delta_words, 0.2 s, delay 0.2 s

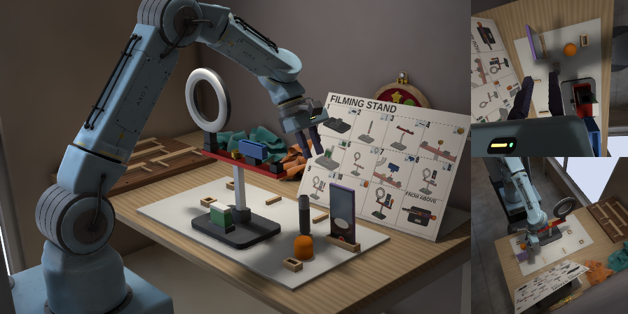R 128 508 1430, 27 90 -33, -77 0 -64, 26. Base. Camera 738, -2 33 94, 100 7 0

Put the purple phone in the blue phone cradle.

R right 47 down 41 near 20 tipnear 2 tipright 2 B500500500
